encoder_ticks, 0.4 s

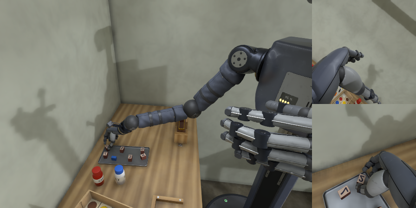R joints 14 29 14 64 -9 -52 89, 540 -629 35, 47 -2 -88, -3 -100 0, 20, tips 15 23 124, 15 72 125, 6 43 74, -10 40 66, -21 39 60. L joints 47 13 -7 116 63 -69 66, 534 36 589, -2 -99 -14, -98 5 -21, 96, tips 15 12 123, 21 -106 124, 4 -106 125, -13 -107 122, -28 -104 102. Torso joints 808. Base. Camera 786 127 737, -52 -68 -51, -79 61 -1
2210,2375,2212,2777,1949,1454,3061,20,15,23,124,15,72,125,6,43,74,-10,40,66,-21,39,60,2577,2194,1969,3364,2769,1266,2801,96,15,12,123,21,-106,124,4,-106,125,-13,-107,122,-28,-104,102,808,0,0,2048

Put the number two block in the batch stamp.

2212,2371,2211,2760,1941,1470,3067,12,15,29,124,15,67,125,6,43,75,-10,41,66,-21,38,60,2578,2194,1969,3364,2769,1266,2801,96,15,12,123,21,-106,124,4,-106,125,-13,-107,122,-28,-104,102,808,0,0,2048
